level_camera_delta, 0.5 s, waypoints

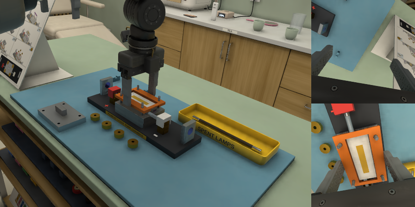R -18 322 632, 0 100 0, 70 0 71, 75. L -259 160 809, 0 100 0, -87 0 49, 110. Camera 1258, 3 48 88, 100 -7 0

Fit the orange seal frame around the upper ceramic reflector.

R500512500500500500492 L500500500
